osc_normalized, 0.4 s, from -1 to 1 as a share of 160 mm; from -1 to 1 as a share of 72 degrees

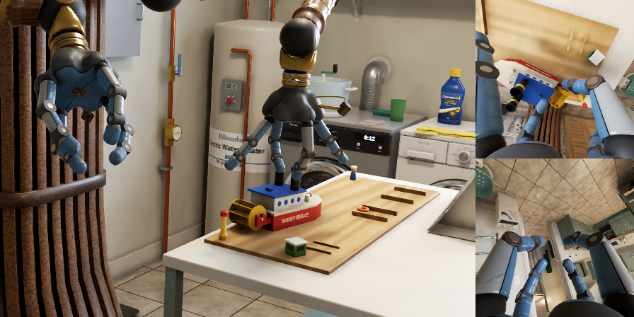R 566 -544 278, 63 -39 -67, 74 3 68, 56, tips 0 -38 179, 38 0 179, 0 38 179, -38 0 179. L 605 32 155, -1 0 -100, 85 -53 -1, 47, tips 0 33 179, 143 0 160, 0 -33 179, -144 0 160. Base. Camera 1259 -1305 498, -49 84 -22, 86 52 6

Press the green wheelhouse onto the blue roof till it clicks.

[0.000, 0.000, 0.000, 0.000, 0.000, 0.000, 0.42, 0.000, 0.000, 0.000, 0.000, 0.000, 0.000, 0.000, 0.000, 0.000, 0.000, 0.000, 0.000, 0.325, -0.437, -0.270, -0.001, -0.002, 0.078, 0.52, 0.000, 0.000, 0.000, 0.000, 0.000, 0.000, 0.000, 0.000, 0.000, 0.000, 0.000, 0.000, 0.000, 0.000, 0.000]
